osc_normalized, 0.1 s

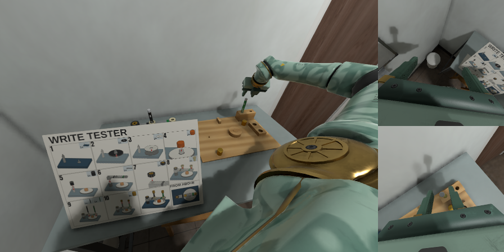R 372 -734 180, 37 -46 -81, -79 -61 -1, 37. L 320 391 409, 68 -9 -73, -8 -100 5, 110. Base. Head -43 41. Camera 122 -57 500, 56 -52 -65, -68 -73 0

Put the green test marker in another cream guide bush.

[0.000, 0.000, -0.026, 0.000, 0.000, 0.000, 0.32, 0.000, 0.000, 0.000, 0.000, 0.000, 0.000, -1.00, 0.000, 0.000, 0.000, 0.000, 0.000]
